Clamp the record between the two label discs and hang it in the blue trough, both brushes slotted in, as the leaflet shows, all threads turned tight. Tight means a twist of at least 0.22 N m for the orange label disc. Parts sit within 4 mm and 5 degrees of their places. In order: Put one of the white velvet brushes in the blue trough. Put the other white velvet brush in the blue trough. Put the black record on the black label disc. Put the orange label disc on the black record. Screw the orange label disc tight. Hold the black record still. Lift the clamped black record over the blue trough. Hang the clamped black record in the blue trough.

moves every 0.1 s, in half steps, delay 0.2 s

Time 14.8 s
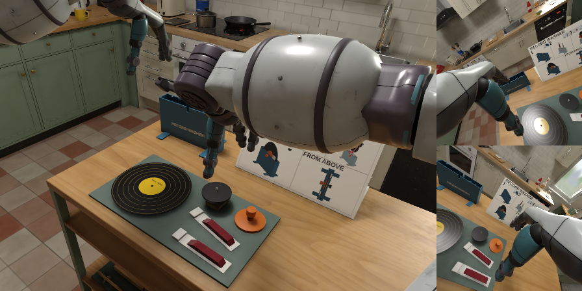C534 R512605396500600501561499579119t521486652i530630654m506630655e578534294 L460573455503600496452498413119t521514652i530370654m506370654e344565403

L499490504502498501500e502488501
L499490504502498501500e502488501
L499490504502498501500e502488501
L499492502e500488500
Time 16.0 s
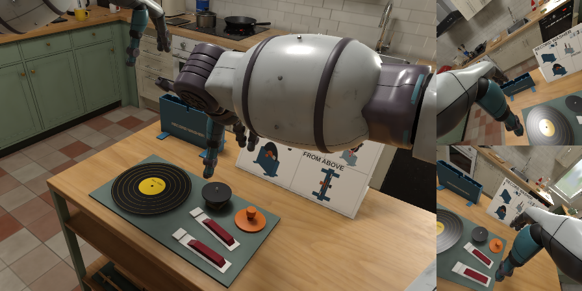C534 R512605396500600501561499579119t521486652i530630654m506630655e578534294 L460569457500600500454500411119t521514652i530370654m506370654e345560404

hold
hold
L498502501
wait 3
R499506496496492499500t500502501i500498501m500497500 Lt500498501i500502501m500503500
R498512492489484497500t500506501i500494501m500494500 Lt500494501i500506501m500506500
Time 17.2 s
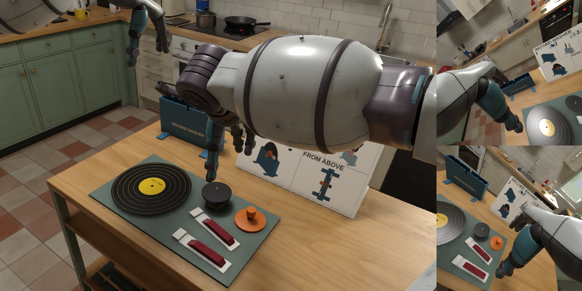C534 R512608394503600492550505586107t522494653i530621655m506623654e578535294 L459569457500600500454500411107t522506653i530379655m506377654e345560404

R496540478463446494500t500511500i500490500m500489500e491502513 Lt500489500i500510500m500511500e500492500
R497540474461438495500t500511500i500490500m500489500 Lt500489500i500510500m500511500
R497538474460430497500t500511500i500490500m500489500 Lt500489500i500510500m500511500
R499540473458422500500t500510500i500489500m500489500 Lt500490500i500511500m500511500
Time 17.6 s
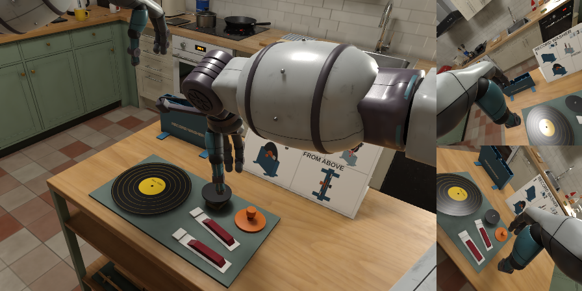C534 R511616389515595471519526595081t522507653i530608655m506609654e577536297 L459569457500600500454500411080t522493653i530392655m506392654e345559403

R499536475462418505500t500510500i500489500m500489500e495530518 Lt500490500i500511500m500511500
R500532479465416508500t500509500i500489500m500489500e495532518 Lt500491500i500505500m500505500
R499528484468416511500t500509500i500493500m500490500e493538519 Lt500493500i500505500m500505500
R498526486469416515500t500509500i500494500m500495500e492544521 Lt500498500i500504500m500504500
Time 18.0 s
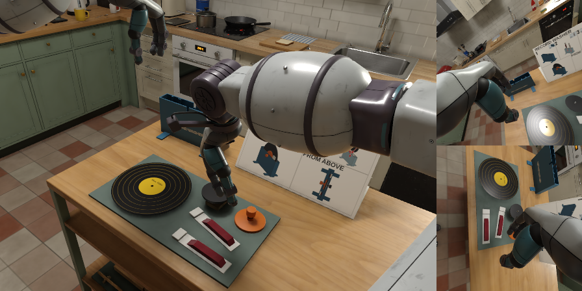C534 R511623383536585460468551580054t522520653i530594655m506594654e576542301 L459569457500600500454500411054t522480653i530405655m506405654e345559404

R499524490473416520500t500500499m500499500e491546519 Lt500502500i500501500m500501500
R498526494476416524500t501510498i500489498m500495499e493554519 Lt500495499i500505499m500502499
R498520501479416529500t500501500i500498500m500498500e491554519 Lt500499500i500501500m500501500
R494520502482416532500t500502500i500498500e489554520 L500500500t500497500i500502500
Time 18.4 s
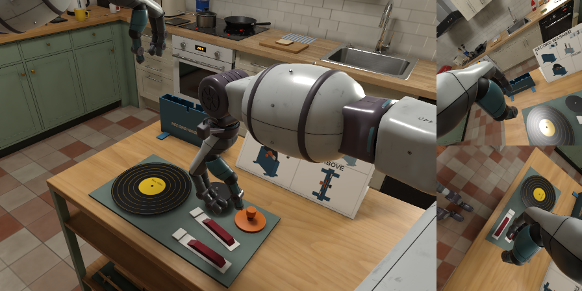C534 R512629380548582469425557534040t522527653i530587655m506588655e574552305 L459569457500600500454500411048t522477653i530409655m506409654e345559403

R491518505485418535500t500509498i500496499m500497499e487554518 Lt499500500i500499500
R490516507488420539500t499500500i500502500m500501500e483554520 Li500499500
R488514508491426540500e482552518
R486512510495434539500e484548517
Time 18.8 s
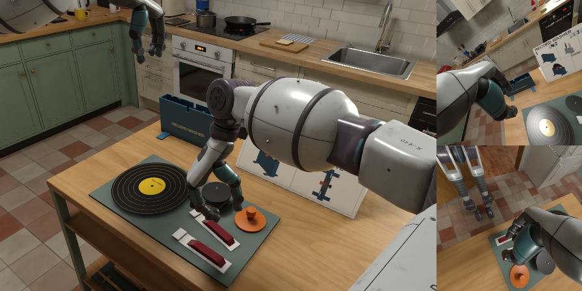C534 R510633382541591488410537478027t522535652i530580654m506584654e572563308 L459569457500600500454500411043t521474653i530411654m506410654e345559403

R484510511498444538500t500498501e485544515
R484512509497452534500e485540515
R485518506500460529500e483536513
R487534504500466523500e484538511
